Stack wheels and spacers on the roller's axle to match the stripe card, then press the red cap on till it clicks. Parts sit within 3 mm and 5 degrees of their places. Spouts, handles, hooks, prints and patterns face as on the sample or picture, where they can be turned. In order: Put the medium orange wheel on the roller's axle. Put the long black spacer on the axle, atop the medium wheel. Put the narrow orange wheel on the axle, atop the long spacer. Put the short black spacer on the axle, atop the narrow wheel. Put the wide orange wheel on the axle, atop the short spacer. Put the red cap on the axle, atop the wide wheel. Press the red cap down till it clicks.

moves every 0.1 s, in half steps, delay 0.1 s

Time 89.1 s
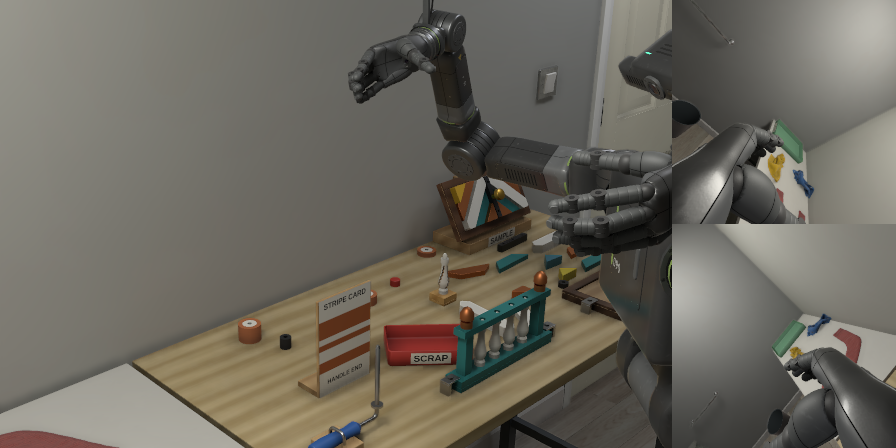C521 R523576614504517401401516498096t515488623i521606624m504606625r487607622l472604602e569633694 L561574474410509542539481590096t515512623i521394624m504394625r487393622l472396602e672615458

E475503
E445507
E411511
E382515
E362517
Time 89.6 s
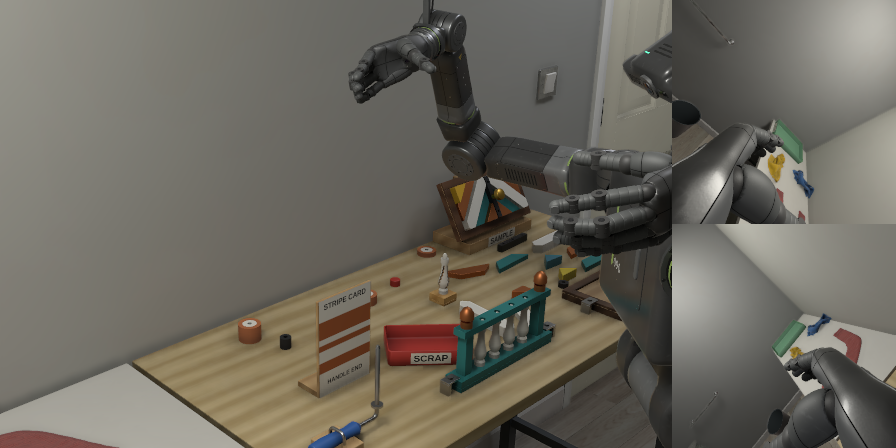C521 R523576614504517401401516498096t515488623i521606624m504606625r487607622l472604602e569633694 L561574474410509542539481590096t515512623i521394624m504394625r487393622l472396602e672615458

E353518
E358518
E374516
E401513
E436508
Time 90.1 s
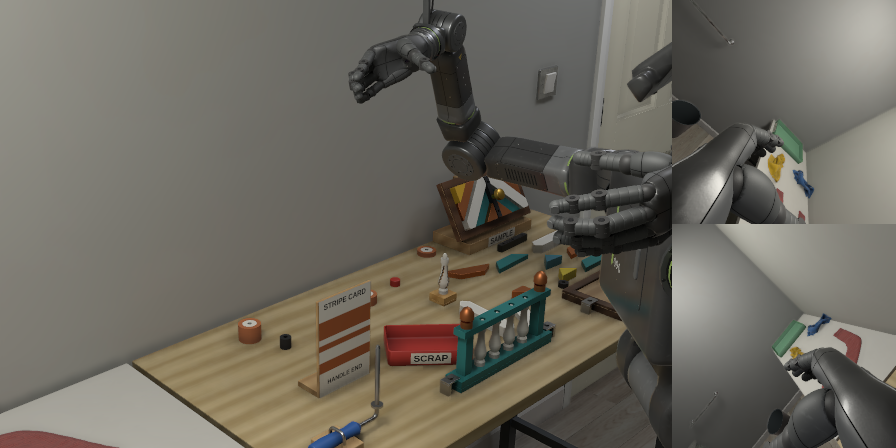C521 R523576614504517401401516498096t515488623i521606624m504606625r487607622l472604602e569633694 L561574474410509542539481590096t515512623i521394624m504394625r487393622l472396602e672615458

hold
hold
hold
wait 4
Rm500497500
Ri498500500m500480498r500487501l500497502
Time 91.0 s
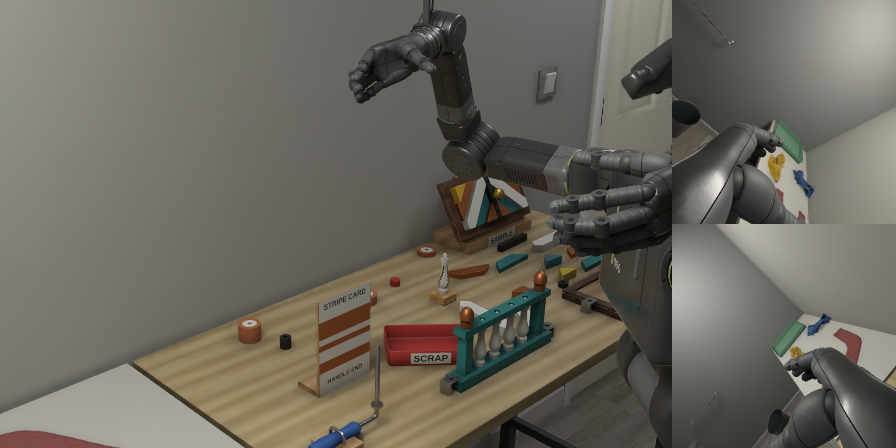C521 R523576614504517401401516498096t515488623i521606624m504606625r487607622l472604602e569633694 L561574474410509542539481590096t515512623i521394624m504394625r487393622l472396602e672615458

Ri496500500m500453483r500460494l502476507
Ri495500500m502445459r502440468l506444494
Rm503462455r503451451l507440465
Ri498500500m502486469r503477455l504464454
Rl501493468
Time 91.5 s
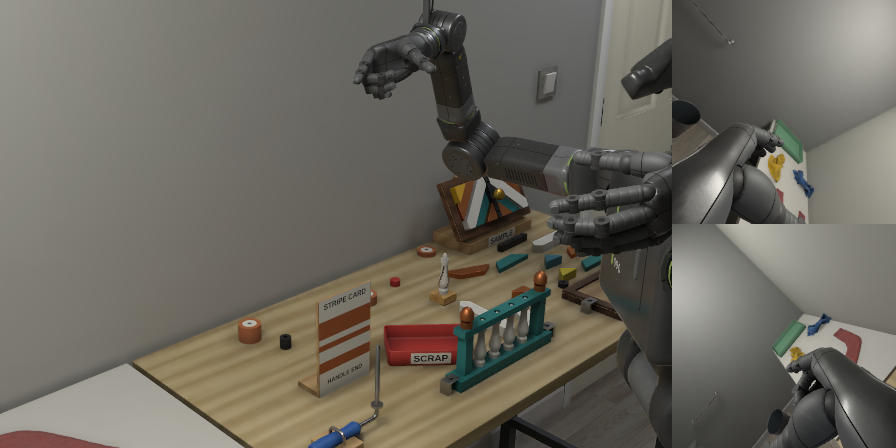C521 R523576614504517401401516498072t515488623i516605624m506546587r489544591l477547595e569633694 L561574474410509542539481590096t515512623i521394624m504394625r487393622l472396602e672615458

Rm500500496r500500492l500501486
Rt500501500i500499500r500501497l501501495
R496506507t500506502i500493502
R493516516503502500500t500509501i500491501r500500499
R487534534510506501500t500508501i500492501
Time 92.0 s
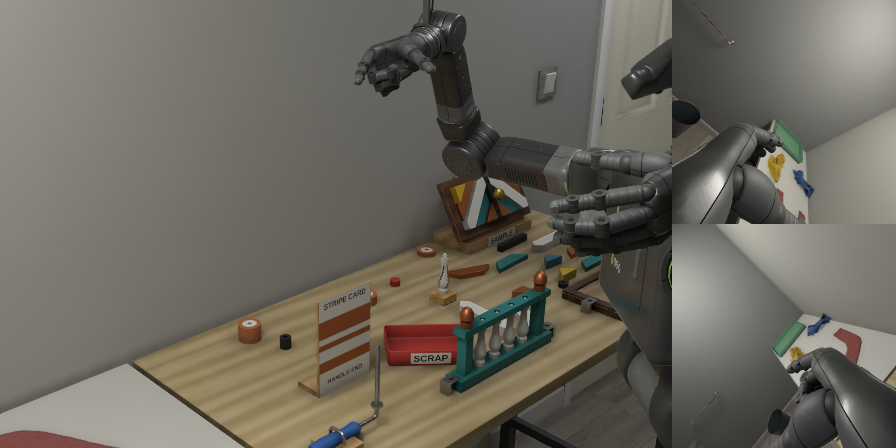C521 R523577614504517401401516498069t515490624i515603625m506544575r490540567l479539560e569634694 L561574474410509542539481590096t515512623i521394624m504394625r487393622l472396602e672615458

R480554550514510502500
R476574570521514504500i500498500
R473590582528518502500t500509501i500489501m500500498r500500498l500500498
R475598591533520500500t500502500i499500500m500499500r499500500l500500499
R478604591533520500500m500500501
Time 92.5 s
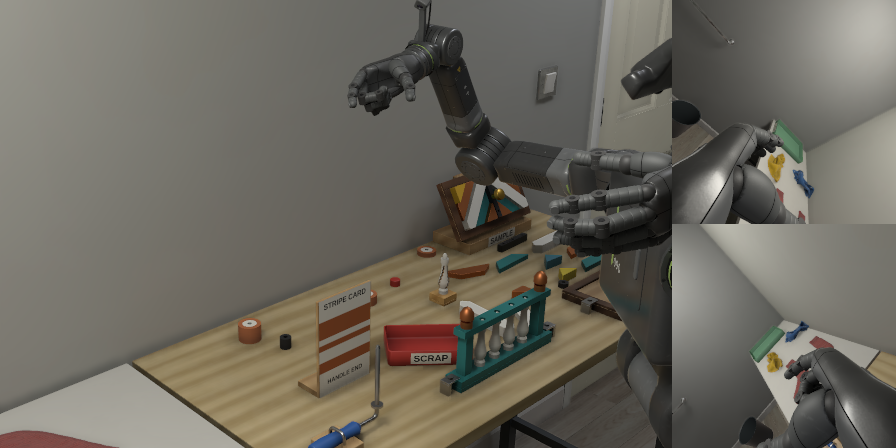C521 R518592627494531405401513510053t515499625i516592626m506544574r490540566l479539560e578639702 L561574474410509542539481590096t515512623i521394624m504394625r487393622l472396602e672615458

R480604591531520499500i500505499m500500501r500500501l500500501
R485606590530520498500
R487608590528518496500
R492608588528518496500
R496606586528518493500
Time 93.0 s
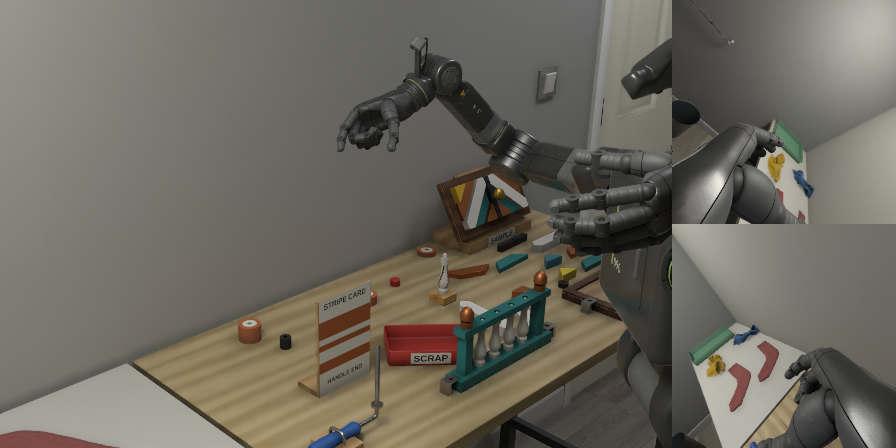C521 R513622653479556420405509531054t515500625i515594625m506544575r490540566l479539560e602643716 L561574475410509542539481590096t515512623i521394624m504394625r487393622l472396602e672615458

R499608586528518493500
R501610583527516492500
R504612583525516493500
R507612583524518492500
R511612582524518489500
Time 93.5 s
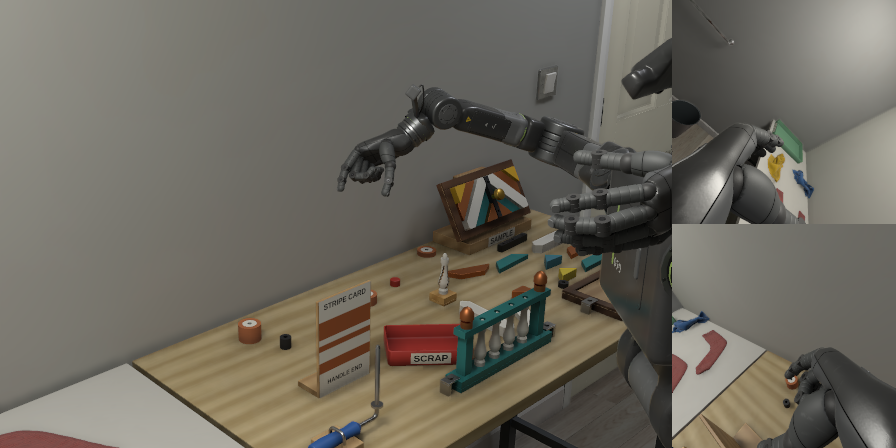C521 R514648673472572437411505545054t515500625i515594625m506544575r490540566l479539560e619636720 L562574475410509542539481590096t515512623i521394624m504394625r487393622l472396602e672615458

R514614582524518489500
R514612579524516489500
R518614577522516488500
R521616577522516488500
R522614576522516488500
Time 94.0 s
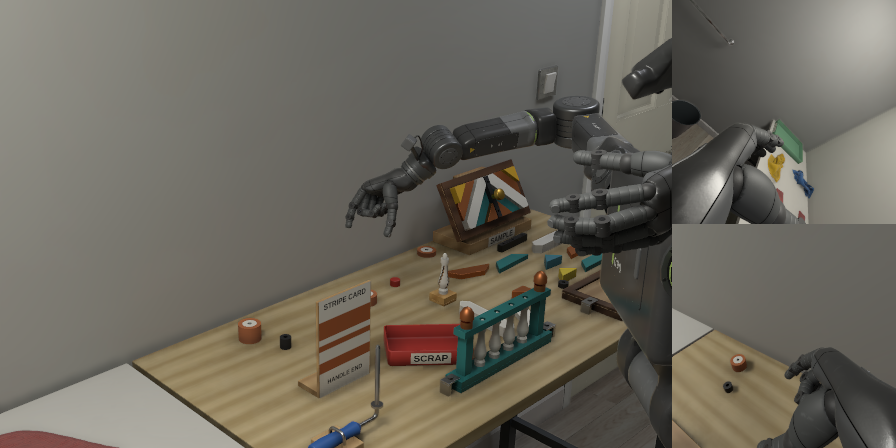C521 R518677694472586457419503558054t515500625i515594625m506544575r490540566l479539560e627626721 L561574475410509542539481590096t515512623i521394624m504394625r487393622l472396602e672615458

R524614574519514488500
R519608562515512490500
R512596549514510491500
R503572532508508494500
R495548520
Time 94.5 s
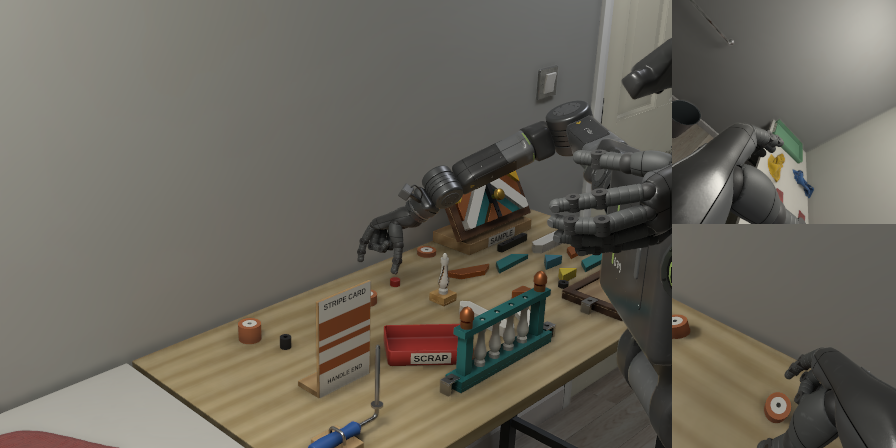C521 R523705712476593473426500567054t515500625i515594625m506544575r490540566l479539560e625631721 L561574475410509542539481590096t515512623i521394624m504394625r487393622l472396602e672615458

R495524509
hold
hold
R497498497
hold
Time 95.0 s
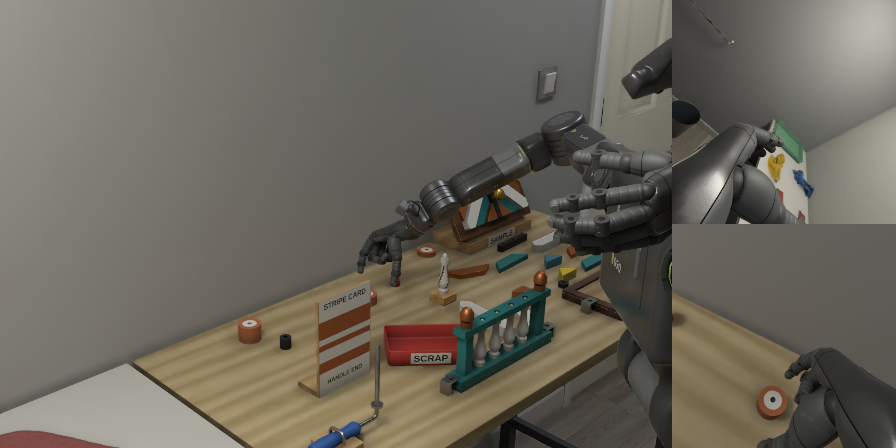C521 R523712715477594475427500568054t515500625i515594625m506544575r490540566l479539560e624635721 L561574475410509542539481590096t515512623i521394624m504394625r487393622l472396602e672615458

R494502500t500503500i500495500
R489508503t500504500i500494500
R483516506t500504500i500494500
R473528511501498499500t500504500i500494500
R471538514t500504500i500494500
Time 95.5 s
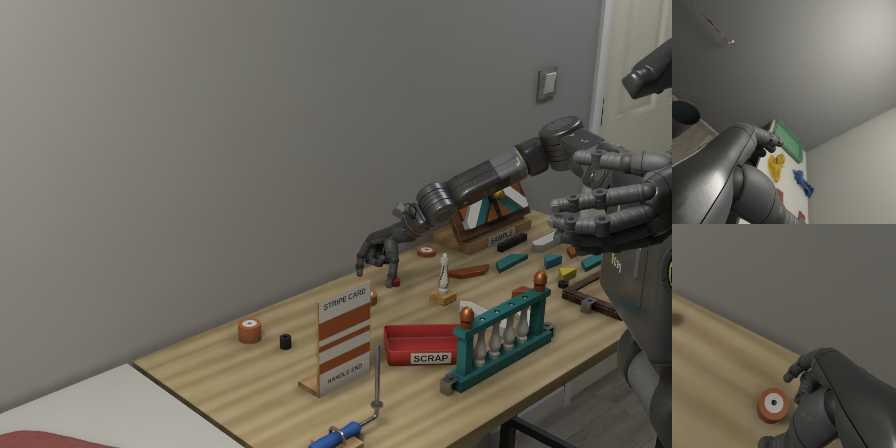C521 R521714716477594475427500568047t515504625i515587625m506544575r490540566l479539560e622638721 L561574475410509542539481590096t515512623i521394624m504394625r487393622l472396602e672615458

R478544509t500504500i500494500
R489544503t500504500i500495500
R496536502t500504500i500495500
R499526499i500495500
R499512499t500504500i500495500
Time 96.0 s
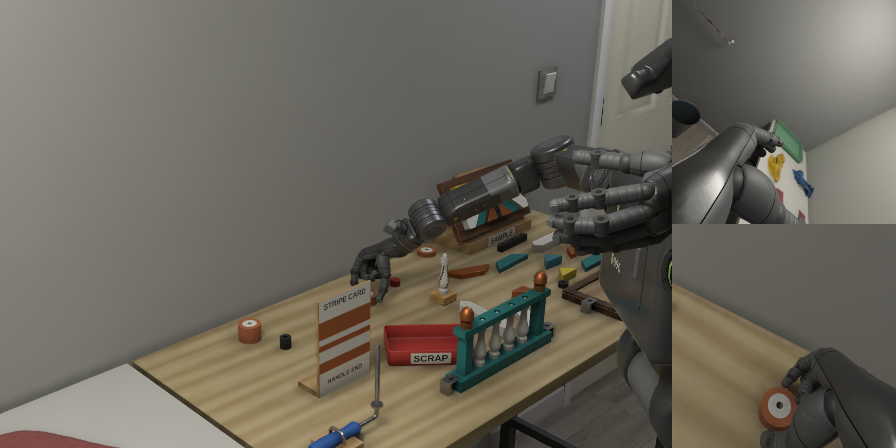C521 R517724717478594475426500568036t515510625i515579625m506544575r490540566l479539560e619648719 L561574475410510542539481590096t515512623i521394624m504394625r487393622l472396602e672615458

Rt500504500i500496500
Rt500504500i500495500
Rt500504500i500496500
Rt500505500i500499500
Ri500497499m500500499l500500499
Rt501509499i501491498m500500497r500500497l500500498
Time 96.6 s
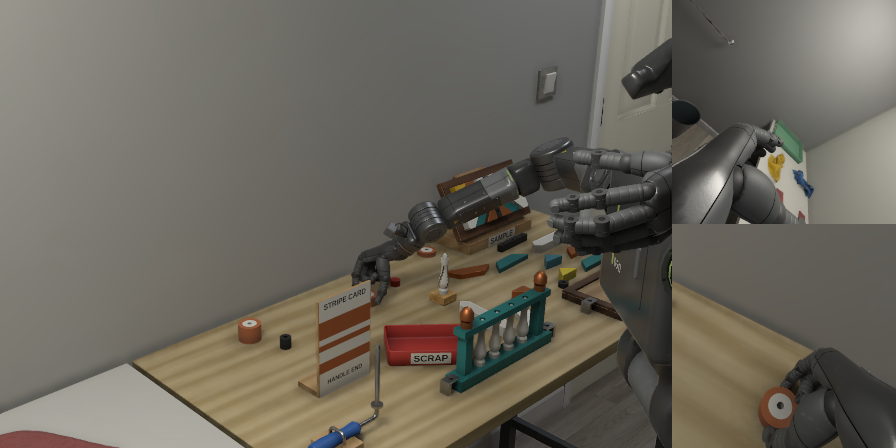C521 R517725717478594475426500568029t515514625i515573625m506543575r490540566l479539560e618649719 L561574475410509542539481590096t515512623i521394624m504394625r487393622l472396602e672615458

Rt501513498i502485497l501500497
Rm500500497r500500497
Rt500515498i501485497m500500497r500500497l501501497
Rt501515498m500500497r500500497
Rm500500497r500500497l500500498
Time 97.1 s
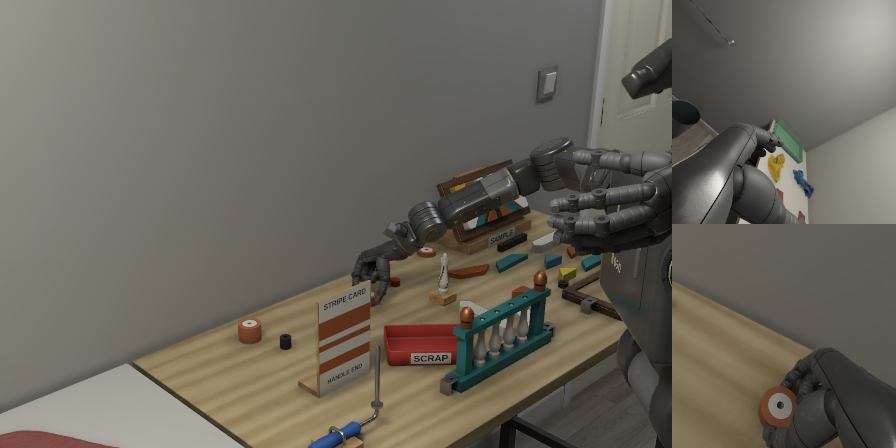C521 R517725717478594475426500568027t515516624i516572625m506544570r490540562l479539556e618649719 L561574475410509542539481590096t515512623i521394624m504394625r487393622l472396602e672615458

R497498500m500500497r500500497l500500498
hold
R496498499m500500497r500501498l500501498
hold
hold
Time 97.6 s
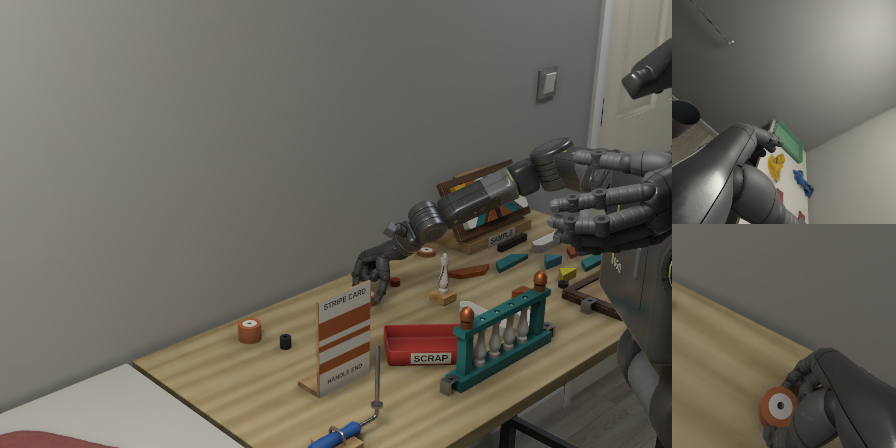C521 R517725717478594475426500568027t515515625i515572625m506544566r490540558l479540553e618649718 L561574475410509542539481590096t515512623i521394624m504394625r487393622l472396602e672615458

Rm500501498r500501499l500501499
hold
R497490500
R499478499r499501499l500500499
R496454496
R491432489500498500500
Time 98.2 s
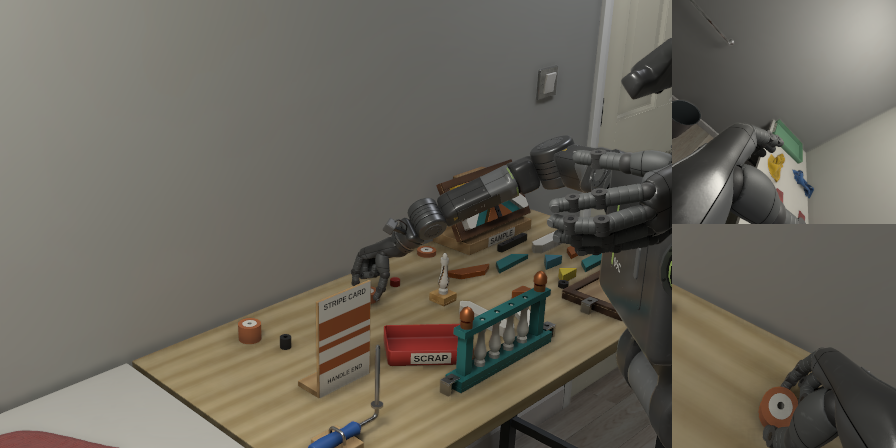C521 R517722717478594475426500568028t515515625i515572625m506545563r490542557l478542551e619648719 L561574475410509542539481590096t515512623i521394624m504394625r487393622l472396602e672615458

R472422466500494500500
R450424434500486500500
R435430409500480500500
R433432399500476500500
R440434395499476499500
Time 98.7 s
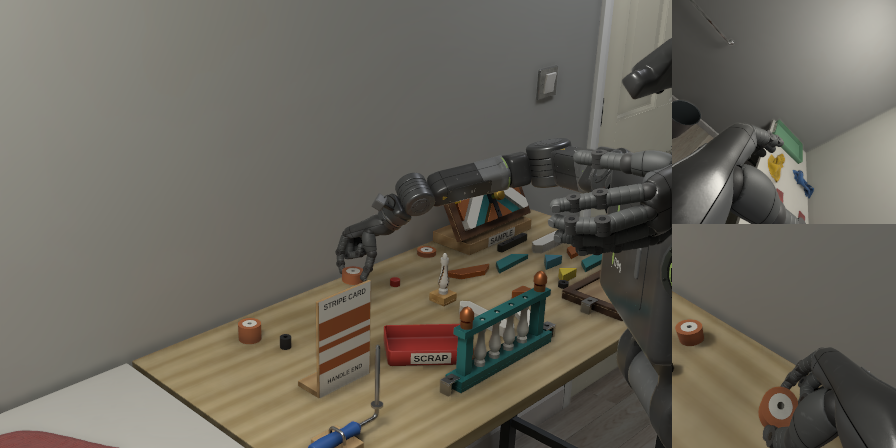C521 R506702701480594473419500558028t515515625i515572625m506545563r490542556l478542551e612650717 L561574475410510541539481590096t515512623i521394624m504394625r487393622l472396602e672615458

R447432390500478500500e435524475
R456432385500478500500
R465432382500478500500
R476434379500478500500
R483436380500478500500
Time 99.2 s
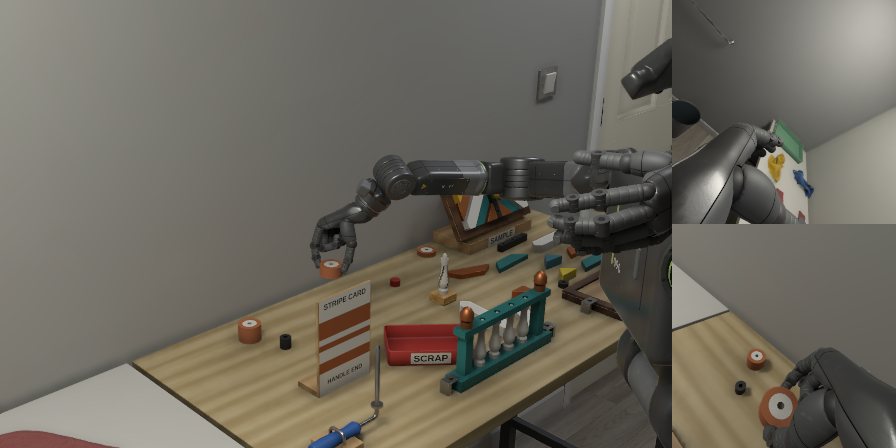C521 R496687675486594470410500543028t515515625i515572625m506545563r490542556l478542551e599654712 L561574475410509541539481590096t515512623i521394624m504394625r487393622l472396602e672615458

R493436379499478499500
R500436377499478499500
R513446375499476501500
R523460373500474500500
R535478374499474499500
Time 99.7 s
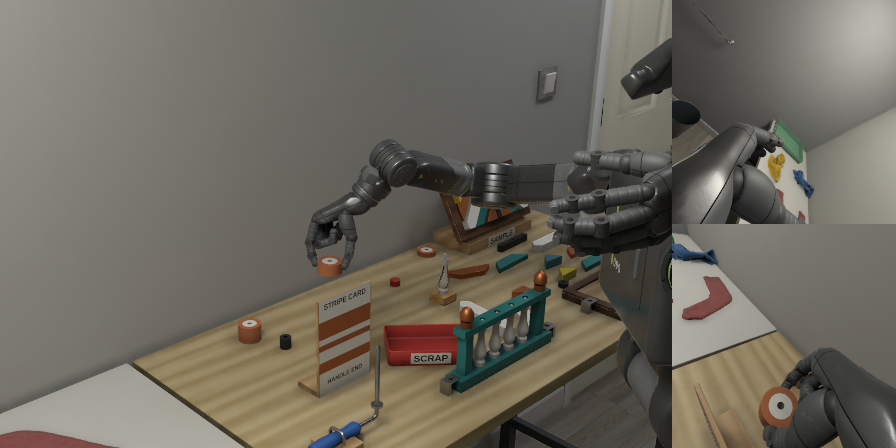C521 R498672640493594467402500522028t515515625i515572625m506545563r490542556l478542551e581655700 L561574474410510541539481590096t515512623i521394624m504394625r487393622l472396602e672615458

R547488377499474499500
R560502381499474499500
R568512389500476500500
R565522407500478500500e483528468
R554530430499482499500
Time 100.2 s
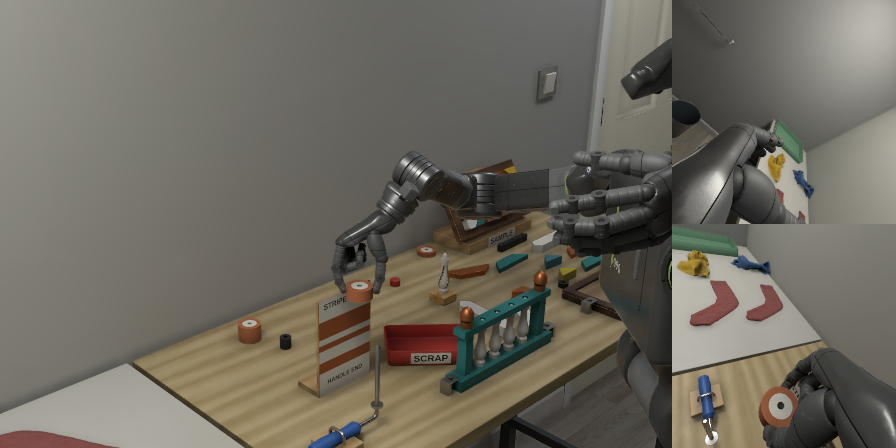C521 R511672613499594467400500503028t515515625i515572625m506545563r490542556l478542551e574658693 L561574474410509541539481590096t515512623i521394624m504394625r487393622l472396602e672615458

R535536456499488499500
R515532481
R504522496
hold
Rt500515497r500501499
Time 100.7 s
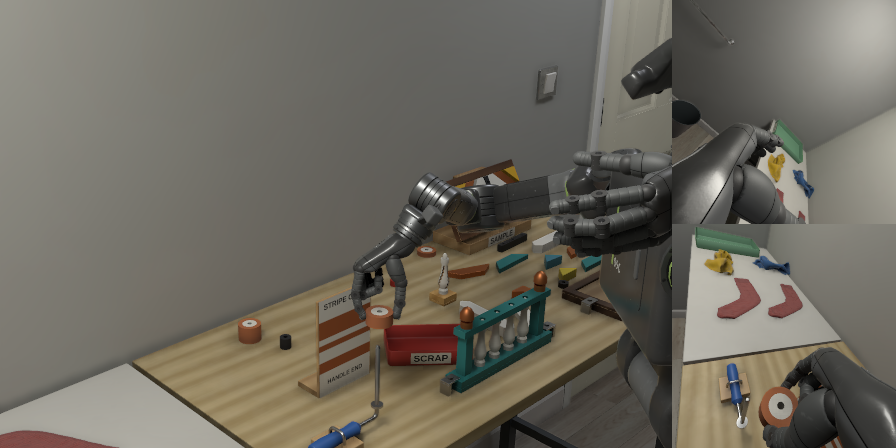C521 R518679605502594466400500496028t515515625i515572625m506545563r490542556l478542551e573663689 L561574474410509542539481590096t515512623i521394624m504394625r487393622l472396602e672615458

hold
hold
hold
hold
R499500504
R497500506
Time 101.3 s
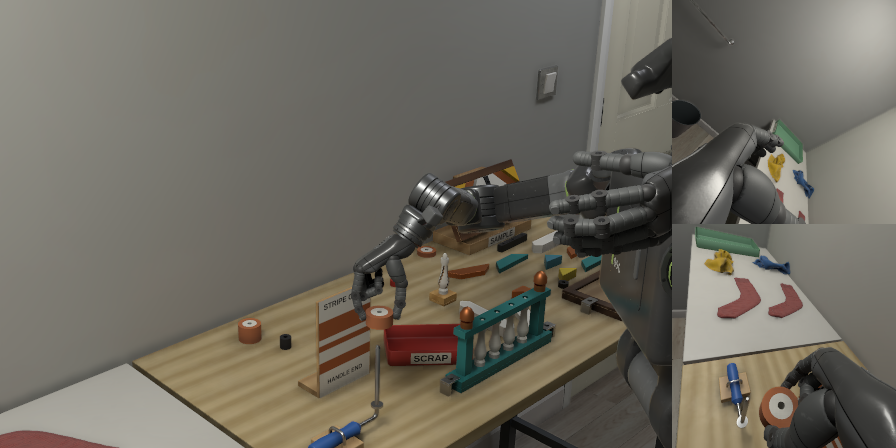C521 R518679605502594466400500496028t514516624i515572625m506545563r490543556l478542551e573663689 L561574474410509542539481590096t515512623i521394624m504394625r487393622l472396602e672615458

hold
hold
hold
R498500493
R498500482
R496500466
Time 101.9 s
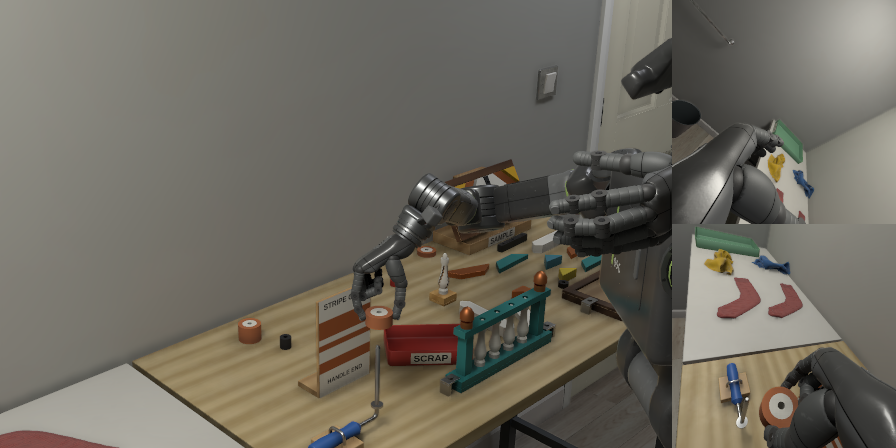C521 R518679605502594466400500496028t514516624i515572625m506545563r490543556l478542551e573663689 L561574474410509542539481590096t515512623i521394624m504394625r487393622l472396602e672615458

R494502454
R496508455
R496512463497500500500
R495514482
R497516494
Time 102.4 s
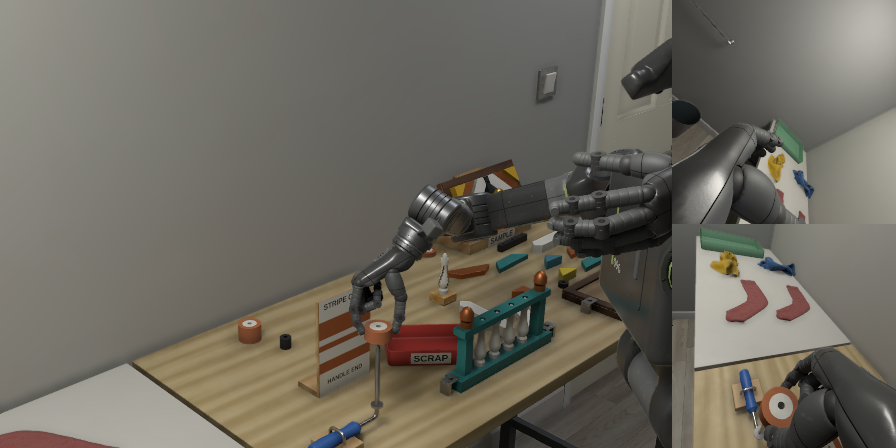C521 R517681595502594466400500496028t514516624i515572625m506545563r490543556l478542551e568665682 L561574474410509542539481590096t515512623i521394624m504394625r487393622l472396602e672615458

R499516501
R500516503
R500516503
R499522501t502515498
R499536501
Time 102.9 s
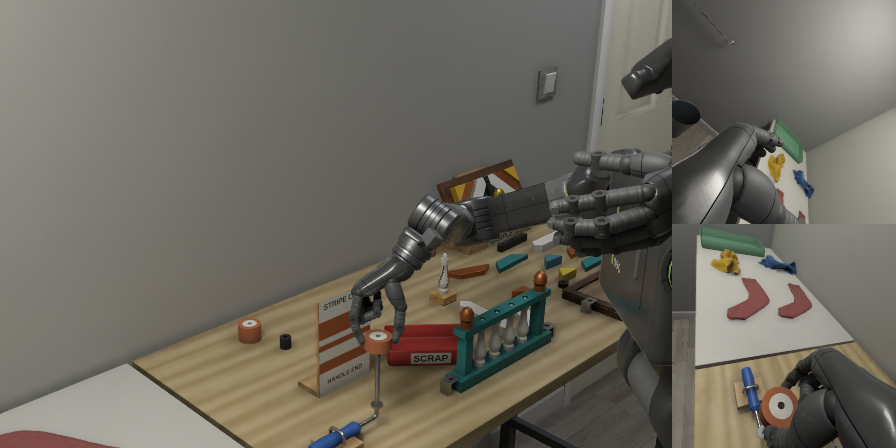C521 R517685594502594465400500496028t514516624i515572625m506545563r490543556l478542551e569667681 L561574474410509542539481590096t515512623i521394624m504394625r487393622l472396602e672615458

R499552501
R500564503
R499566504
R499568504
R499568501e523532496
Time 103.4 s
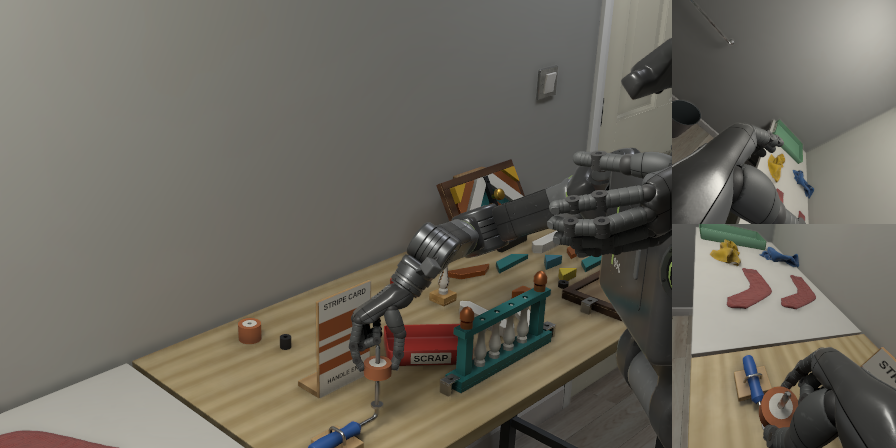C521 R517701594502594465400500496028t515516624i515572625m506545563r490543556l478542551e574674682 L561574474410509542539481590096t515512623i521394624m504394625r487393622l472396602e672615458

R499562501
R499552501
R499534501
R499520501
R499508501
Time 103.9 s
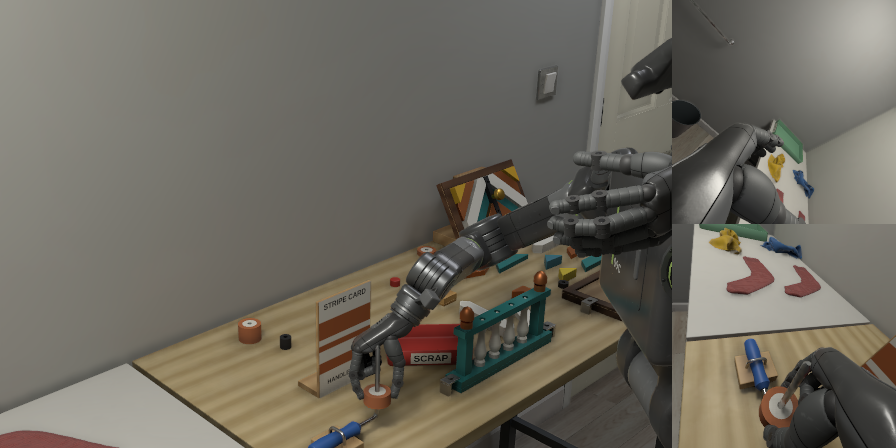C521 R517712594502594465400500496028t515516624i515572625m506545563r490543556l478542551e578678682 L561574474410509542539481590096t515512623i521394624m504394625r487393622l472396602e672615458

hold
hold
hold
Rt501507499i501493499
R497500503500502500500t501500500i500499500
Rt500499500i500501500
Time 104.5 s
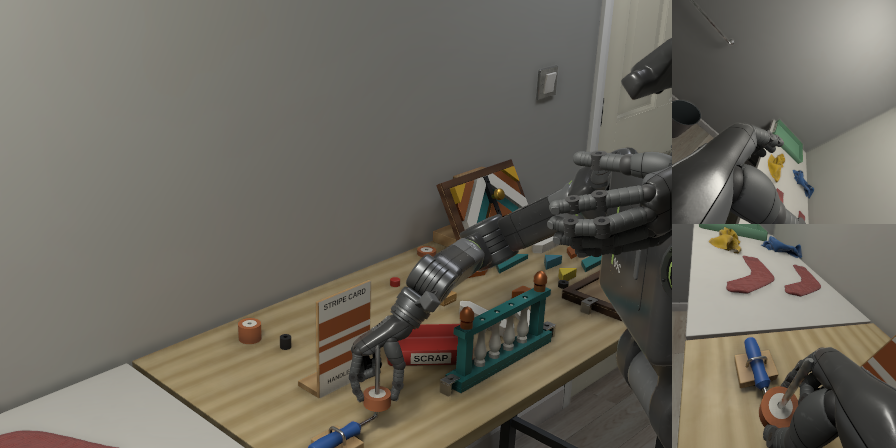C521 R517713594502594465400500496029t515515624i515573625m506545563r490543556l478542551e578679682 L561574474410509542539481590096t515512623i521394624m504394625r487393622l472396602e672615458

R499498504t500499500i500502500
R499486504t500498500i500502500
R499470507t500497500i500502500
R498442514t500494500i500508500m500499504r500499504l500499503
R498416523500498500500t500497500m500498507
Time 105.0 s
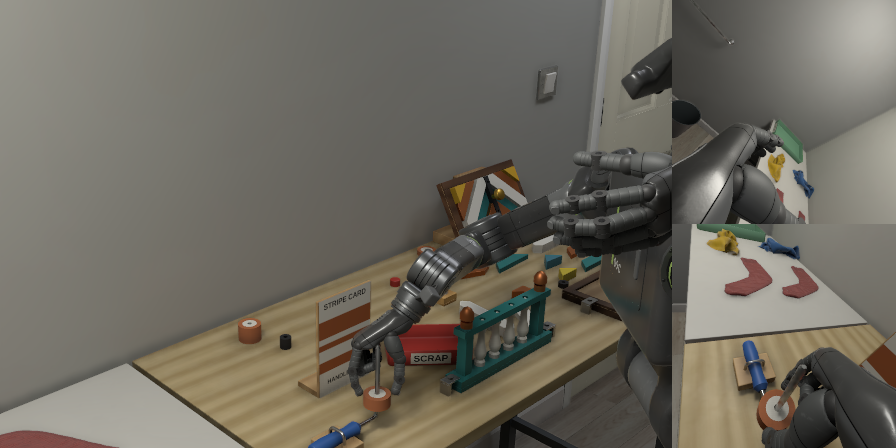C521 R517709595501594465400500497034t515512624i515576625m506545563r490543556l478542551e577678682 L561574474410509542539481590096t515512623i521394624m504394625r487393622l472396602e672615458

R497396530t500499500i500506500m500498507r500498507l501498506
R494388533t500501500m500500506l501500504
R482390543501504499500m500501504r500500503l500500503e479450516
R465398555501510499500m500501503r500500502l500500502
R442416574499516499500r500500502
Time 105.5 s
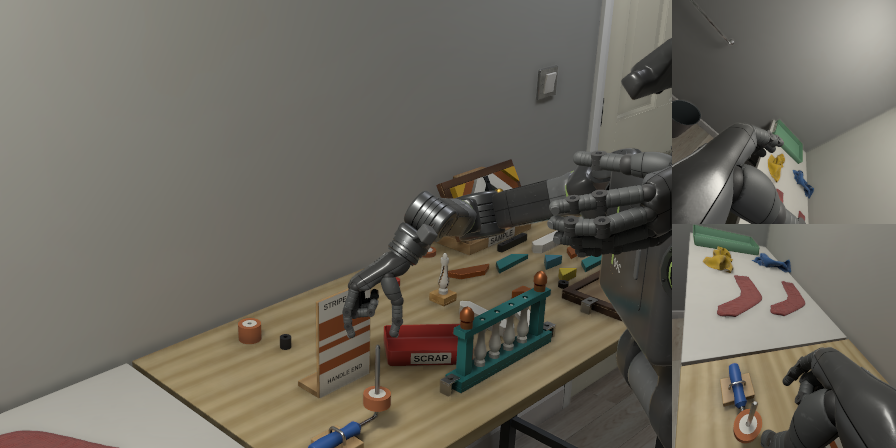C521 R514681605500594466400500499038t515510624i515583625m506543573r490541564l478540557e572664688 L561574474410509542539481590096t515512623i521394624m504394625r487393622l472396602e672615458

R424436593497520500500
R416464610500524500500r500500502l501500501
R418488620500526500500
R426520623500526500500
R435546620499524501500l500499501
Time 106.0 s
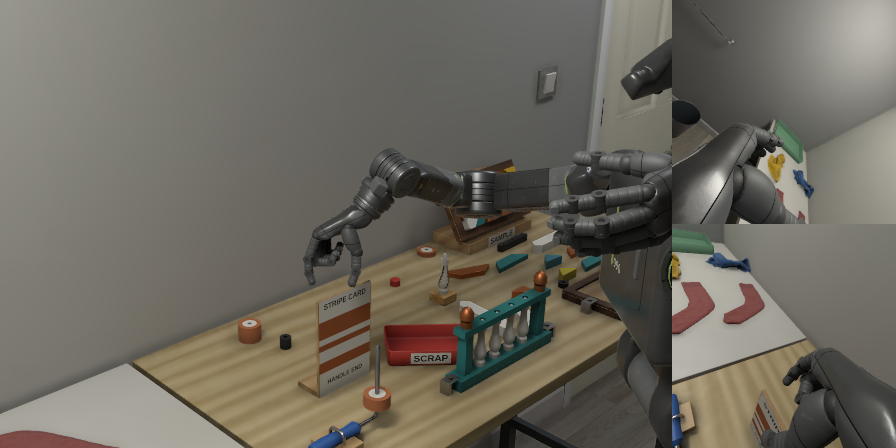C521 R496672628495594465401501517038t515510624i515583625m506543574r490541566l479540559e573657693 L561574474410509542539481590096t515512623i521394624m504394625r487393622l472396602e672615458

R448576608499522501500
R457598602499520501500
R465606596501518501500
R468604593501516501500
R472598577500512500500
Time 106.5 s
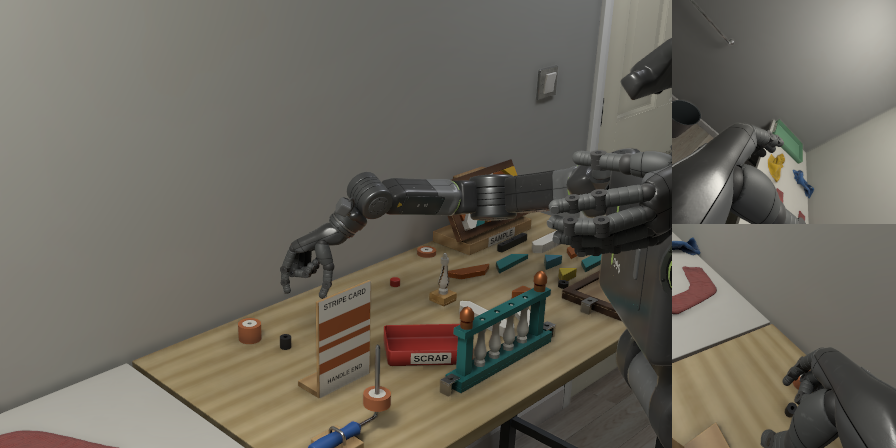C521 R483696657488593467406500535038t515510624i515583625m506544574r490541566l479539560e583662699 L561574475410509542539481590096t515512623i521394624m504394625r487393622l472396602e672615458

R475588559500510500500e510530490
R480566533
R486542515
R493518504
hold
